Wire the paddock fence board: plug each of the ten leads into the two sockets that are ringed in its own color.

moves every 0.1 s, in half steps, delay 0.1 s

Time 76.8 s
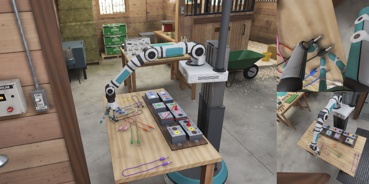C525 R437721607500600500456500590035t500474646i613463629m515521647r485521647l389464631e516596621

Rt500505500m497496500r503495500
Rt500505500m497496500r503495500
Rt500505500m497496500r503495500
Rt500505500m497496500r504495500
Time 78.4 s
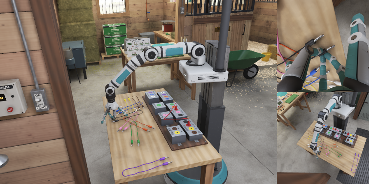C525 R437721607500600500456500590008t500488646i602467638m506510646r494510647l398467639e516596621

R503490501
R503476501i496501502l504501502
R502454504i495502503m486476479l506502503
R502430504499498503500
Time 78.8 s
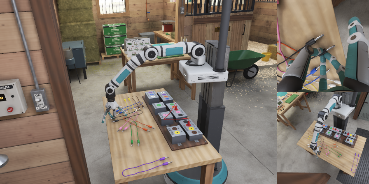C525 R437718607500600500456500590008t500488646i597468641m506510646r494510647l403468641e517591621

R506410504499496503500i495502503r515473477l505502503
R513398505499496503500l504502502
R519394509501494502500
R526394515501494502500
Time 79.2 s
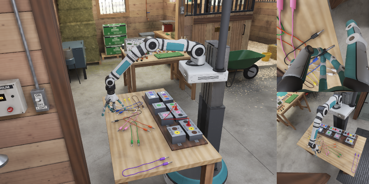C525 R438701607498600499454500589008t500487646i593470644m506510646r494510647l409470644e519576622

R531396517499494503500
R537398519499494503500
R540400522501494502500
R543402523500496504500
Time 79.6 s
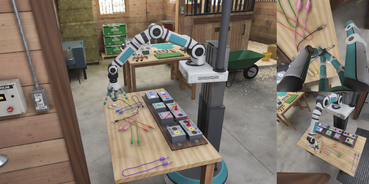C525 R445676611495600499449498586008t500487646i592471644m506510646r494510647l411471645e530549625

R545402524500496504500
R545402524501496506500i499500500r514472477
R543402523500494509500
R542402521500494509500
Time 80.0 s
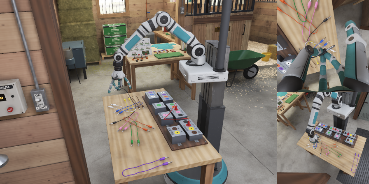C525 R454654616490599499446495584008t500487646i591471645m506510646r494509647l411471645e546531629

R539402520500496509500i498500500m487476480
R537400519499496513500
R536398517500496515500
R533396516500494515500
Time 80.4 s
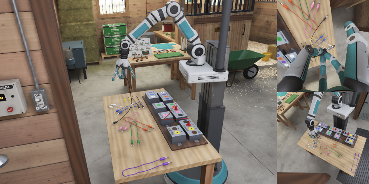C525 R461636619482598498444491582008t500487646i589471645m506510646r494509647l411471645e559521631

R529396516499494518500
R526396515500496520500
R523396512501494522500
R519394509501494523500
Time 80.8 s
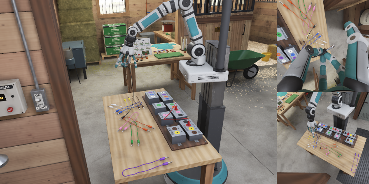C525 R467610622466594496442482580008t500487646i589471645m506510646r494509647l411471645e585511635

R517394508501494523500m487475479r513472476
R514394507501494523500
R509398507501494523500
R507402506501494522500
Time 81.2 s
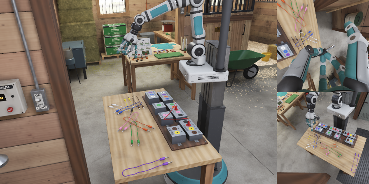C525 R470590623452587495443472577007t500487646i589471645m506509645r494509646l411471645e598509636

R504428505501496517500
R503466503
hold
Rt500521482m485483482r518482480
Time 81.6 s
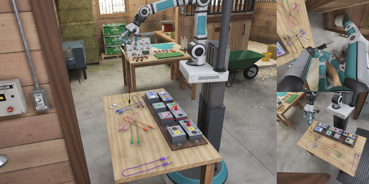C525 R471574624442581494444465575000t500496640i589471645m506504643r493503644l411471645e607509637

hold
Rt500492506i524492484m500504503r501503503l477492484
Rt500494506m499502503r502501503
Rl480493486
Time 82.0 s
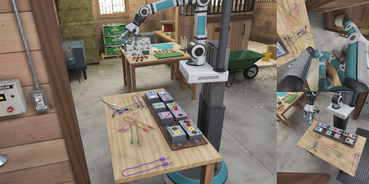C525 R470575624442581495444465575000t500494643i599467639m506506645r493505646l401468640e607509637

Rt500500502m497498501r505497502
Rt500504500m495496502
Rt500505500
Rt500504498m493493499r507494497
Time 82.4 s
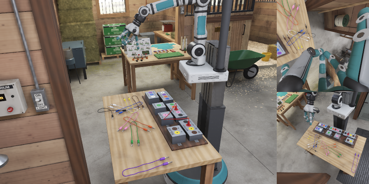C525 R470575624442581495444465575001t500492646i612463629m507507648r494505650l387463629e607509637

Rt500517488i498501502m486484487r515482488l503501502
R485508500501496497500t500513490m488487489r513485490l502501502
R458526494504488494500t500500496i499501501m497500494r505498496l501500501
R441552491507480491500t500484500i501500499m507513497r494514498l498499498
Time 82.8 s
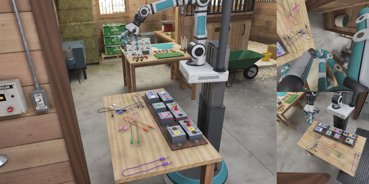C525 R468576623443582494442465573000t500494645i611464630m506503649r494502650l389464631e601509637

R440574491508478488500t500480501m510518498r490519499
R449584494506480489500i502499499
R456588495507480491500r492512499l497499498
R461588495507480491500t500498501m502504501r497505499
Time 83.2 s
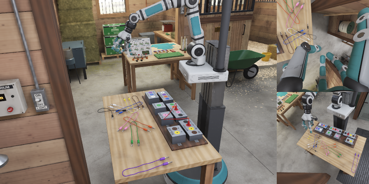C525 R457590621451587490430467563028t500476646i612463629m513517646r488516648l390464631e586511635

R463590494507480491500m500501500l498499498
R467592495509478490500l499500499
R470594496509478490500
R470594496507480491500
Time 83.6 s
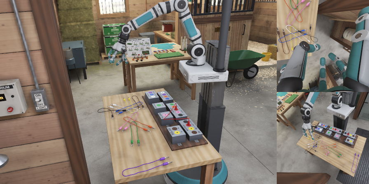C525 R448611619460591489418470549036t500474647i613463629m515521647r485521647l387463629e568517634

R472594497507480491500
R475594498507480491500
R477596497507480491500
R479596496507480491500
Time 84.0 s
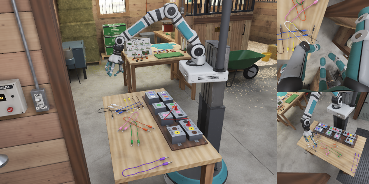C525 R441635618471595489408476532036t500474647i613463629m515521647r485521647l387463629e547529632

R481596497509480490500
R484596498509480490500
R484598498507480491500
R487598499507480491500
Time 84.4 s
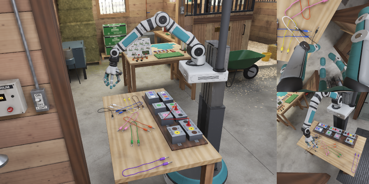C525 R437655617479597490403481518036t500474647i613463629m515521647r485521647l387463629e537540631

R489598500507480491500
R491598500507480491500
R493600499509480490500
R494600501509480490500
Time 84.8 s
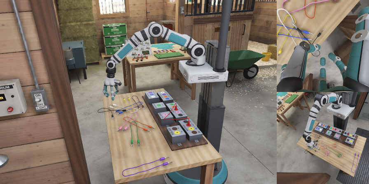C525 R434680616490599494401490499036t500474647i613463629m515521647r485521647l387463629e523562628

R496598502507480491500
R498590501507482491500
R500574500506484493500
R503550501503490497500
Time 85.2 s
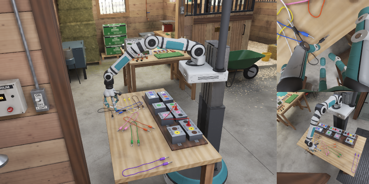C525 R433699616498600498401498486036t500474647i613463629m515521647r485521647l387463629e518578627

R503520501502496499500
hold
R501496502
hold
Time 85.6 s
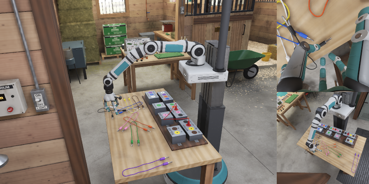C525 R433706616500600500402500481036t500474647i613463629m515521647r485521647l387463629e517585626

R502516504
R503546503
R505562502
R503554501
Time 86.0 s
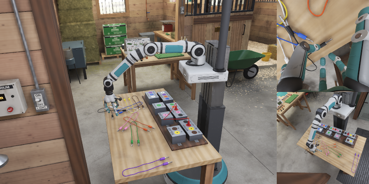C525 R433712616500600500402500481036t500474647i613463629m515521647r485521647l387463629e516592626

R501538502
R503524501
R503514503
hold
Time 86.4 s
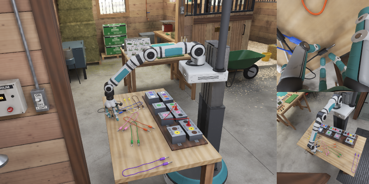C525 R433720616500600500402500481036t500474647i613463629m515521647r485521647l387463629e516598626

hold
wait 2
Rt500502500m499499500r502498500
Rt500505500m497496500r504495500
Rt500505500
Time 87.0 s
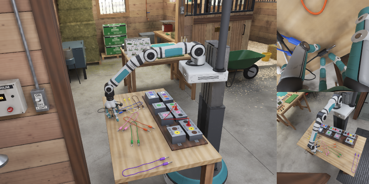C525 R433721616500600500402500481034t500475647i613463629m515520647r485520647l387463629e516598626

Rt500505500m497496500r504495499
Rt500505500m497496500r504495499
Rt500505500m497496500r503495500
Rt500505500m497496500r503496500
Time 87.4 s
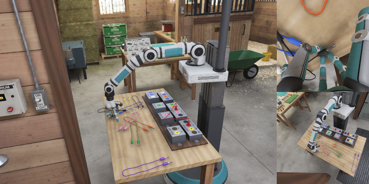C525 R433721616500600500402500481021t500482647i613463629m511516647r490514647l387463629e516598626

Rt500505500m497495500r503496500
Rt500502500m497495500r501499500
Rt500500499m496495499r500499499
Rt500514492i498501502m493491493r507489493l502501502
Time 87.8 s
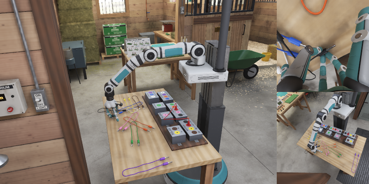C525 R433721616500600500402500481015t500484648i613463629m509512648r491512648l387463629e516598626

Rt500527482i495502504m487482485r514480485l505502505
Rt500535472i494502505m483476477r518475477l506502505
Rt500533473i494502505m484476478r517475478l506502505
Rt500532474i494502505r516475478l506502505
